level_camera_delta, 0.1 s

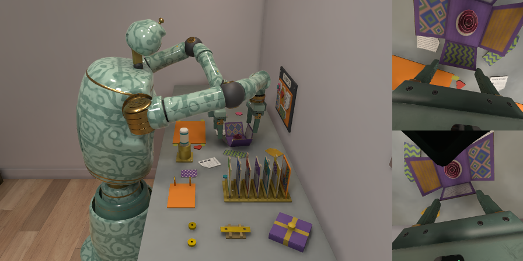R 247 634 1225, -8 100 -1, -13 0 99, 86. L 92 651 1204, 1 100 0, 13 0 -99, 87. Base. Camera 713, 0 47 88, 100 1 0

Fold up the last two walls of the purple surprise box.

R482502498499500508493 L508495501500500494497 B500500500
